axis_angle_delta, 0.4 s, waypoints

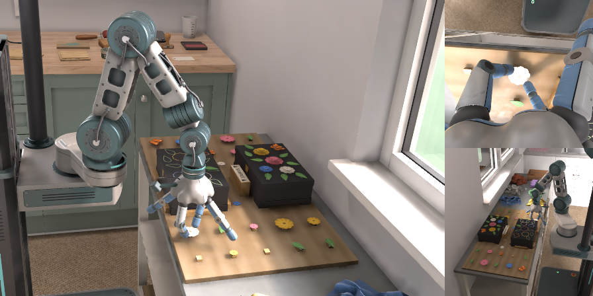R 332 -240 40, 0 0 -100, 65 76 0, 35, tips 0 -26 157, 124 0 139, 0 27 157, -124 0 138. Base. Camera 45 -1431 837, 26 87 -42, 96 -26 7

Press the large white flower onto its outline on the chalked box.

position: 0.0 0.0 -0.1; gripper: 1.1; thumb: 0.0 0.7 -0.3; index: -0.9 0.0 0.8; middle: 0.0 -1.1 -0.4; ring: 1.0 0.0 0.8
base: 0.0 0.0 0.0
